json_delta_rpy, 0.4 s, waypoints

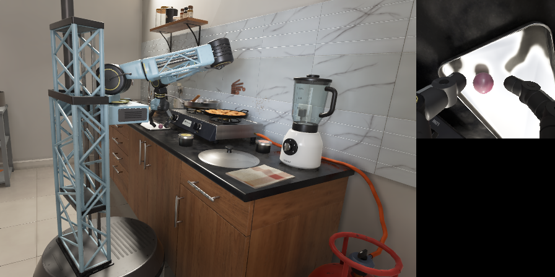R 451 203 851, 13 16 -98, -76 65 0, 49, tips 0 -38 176, 30 125 157, 0 35 178, -30 121 160. Base. Camera -464 -1168 1157, 68 69 -23, 72 -69 7

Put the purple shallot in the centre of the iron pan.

{"arm": {"position": {"x": -0.9, "y": -0.6, "z": 0.6}, "rotation": {"roll": 0.0, "pitch": -0.1, "yaw": 0.0}, "grip": 0.29, "thumb": {"thumb_x": 0.0, "thumb_y": 3.4, "thumb_z": -0.2}, "index": {"index_x": 0.0, "index_y": 0.1, "index_z": 0.0}, "middle": {"middle_x": 0.0, "middle_y": -3.8, "middle_z": 0.2}, "ring": {"ring_x": 0.0, "ring_y": 3.7, "ring_z": -3.8}}}
